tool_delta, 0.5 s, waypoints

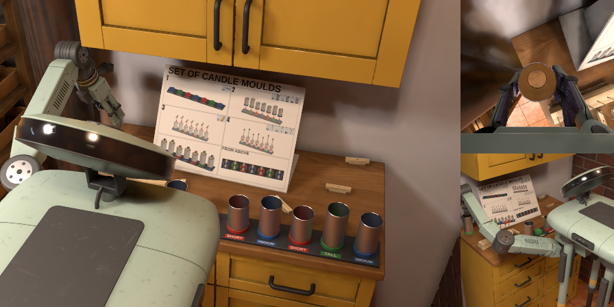R -335 880 1360, 24 92 30, 80 -2 -60, 53. Camera 1017, 2 60 80, 100 -3 0

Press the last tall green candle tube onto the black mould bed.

R399507429491491513487
